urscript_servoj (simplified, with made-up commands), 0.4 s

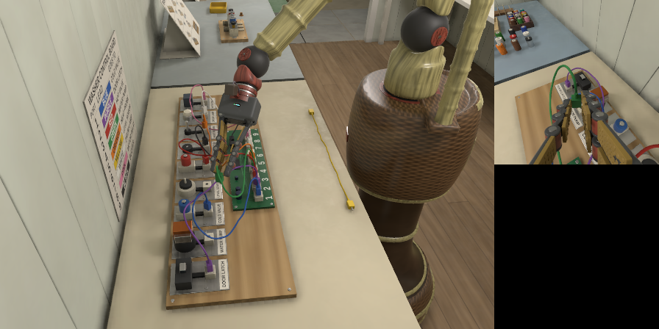R joints -30 -8 83 57 79 36 70, 537 485 201, 16 77 -62, 98 -21 0, 16. Torso joints 287. Base. Camera 358 1230 807, 12 -78 -62, -99 -15 -1
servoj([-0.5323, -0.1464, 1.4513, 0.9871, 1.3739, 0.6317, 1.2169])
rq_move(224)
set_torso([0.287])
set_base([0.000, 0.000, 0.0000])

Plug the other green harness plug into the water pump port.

servoj([-0.6015, 0.0875, 1.4713, 0.8303, 1.6730, 0.5611, 0.9811])
rq_move(255)
set_torso([0.285])
set_base([0.000, 0.000, 0.0001])
